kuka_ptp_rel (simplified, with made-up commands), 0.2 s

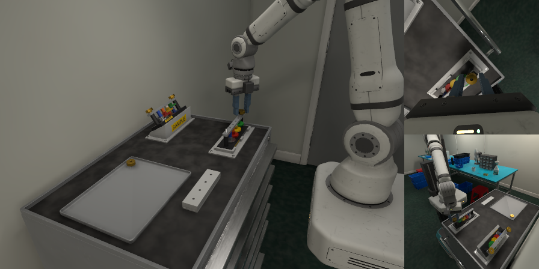R joints 23 11 119 0 50 17, 447 -168 82, 0 0 -100, -65 -76 0, 34. Torso joints 517. Base. Camera 207 726 457, 36 -81 -46, -92 -40 -2

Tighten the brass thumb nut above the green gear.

PTP_REL {A1 0.01, A2 0.03, A3 -0.02, A4 0.05, A5 0.01, A6 -24.05}
